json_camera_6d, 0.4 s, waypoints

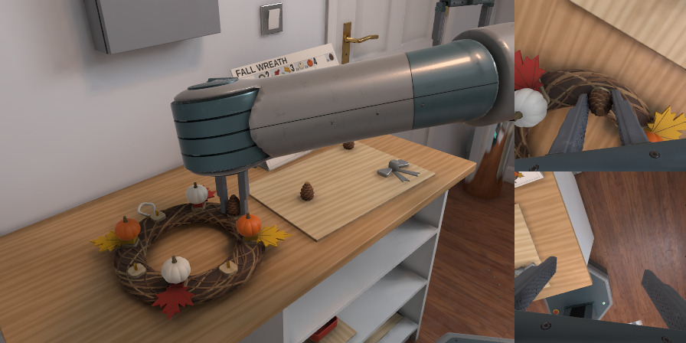R 565 -347 1179, 5 87 48, 96 -17 20, 128. L -51 80 932, 5 87 48, 96 9 -27, 34. Base. Camera 576, -5 -87 -49
{"right": {"position": [0.565, -0.347, 1.179], "rotation": [-0.258, -0.454, 0.853, 0.965, -0.168, 0.202], "gripper": 0.128}, "left": {"position": [-0.051, 0.080, 0.932], "rotation": [0.279, -0.477, 0.834, 0.959, 0.094, -0.267], "gripper": 0.034}, "base": [0.000, 0.000, 0.000]}

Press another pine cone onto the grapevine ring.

{"right": {"position": [0.566, -0.347, 1.179], "rotation": [-0.258, -0.454, 0.853, 0.965, -0.169, 0.201], "gripper": 0.128}, "left": {"position": [-0.052, 0.076, 0.930], "rotation": [0.278, -0.478, 0.833, 0.959, 0.095, -0.265], "gripper": 0.050}, "base": [0.000, 0.000, 0.000]}
